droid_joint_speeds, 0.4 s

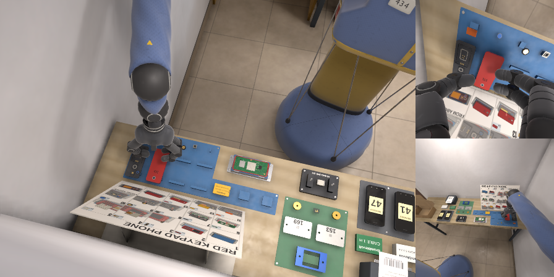R joints 111 61 -120 98 -70 -2 6, 797 -540 66, 20 -6 -98, -47 87 -15, 36, tips 0 -30 158, 15 28 160, -15 28 160. Torso joints 615. Base. Camera 1007 -214 1012, -33 -20 -92, -46 89 -3

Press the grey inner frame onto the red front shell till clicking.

[-0.21, -0.21, 0.03, -0.79, -0.20, 0.56, 0.05, 0.77, 0.000, 0.000, 0.000, 0.000, 0.000, 0.000, 0.000, 0.000, 0.000, 0.000, 0.000, 0.000, 0.000]
